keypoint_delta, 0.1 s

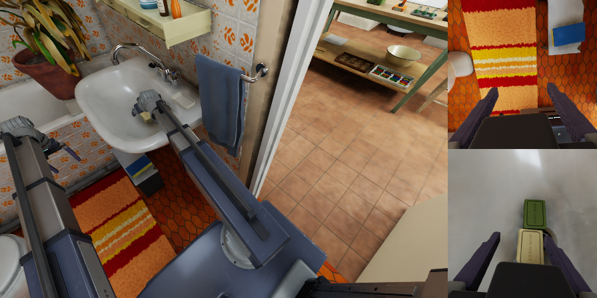R -404 621 691, -51 71 49, 74 7 66, 72. L -687 691 425, 0 100 0, 74 0 68, 80. Camera 1383, 0 80 59, 100 0 0

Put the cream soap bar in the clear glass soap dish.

R502510518514519483514519483 L500500500
